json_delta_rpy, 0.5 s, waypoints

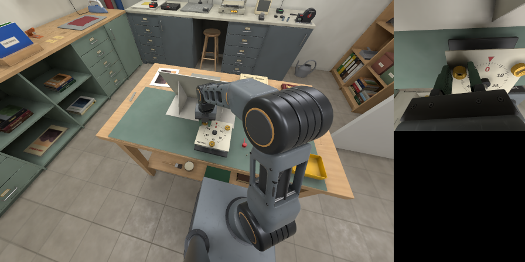R 422 247 100, 0 -1 -100, 14 -99 1, 34. Camera 9 184 630, 55 14 -83, 25 -97 0

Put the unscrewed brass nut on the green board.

{"arm": {"position": {"x": -0.1, "y": -0.1, "z": 0.0}, "rotation": {"roll": 0.5, "pitch": -0.1, "yaw": -58.3}}}
